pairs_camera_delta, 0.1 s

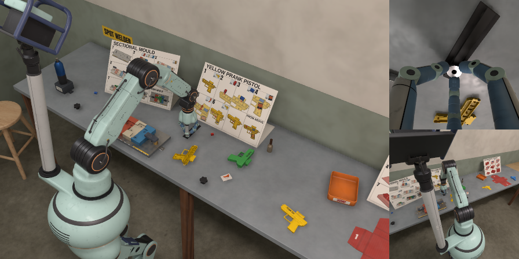R -32 14 2061, 0 73 69, 80 41 -43, 18, tips 0 -17 146, 15 9 146, -14 8 147. Base. Camera 1444, 0 -73 -68

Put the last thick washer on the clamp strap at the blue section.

position x=+0 y=-12 z=-11 grip=-15 thumb thumb_x=+0 thumb_y=+4 thumb_z=-2 index index_x=-8 index_y=-5 index_z=-4 middle middle_x=+8 middle_y=-5 middle_z=-4 | base forward=+0 left=+0 turn_left=+0.0
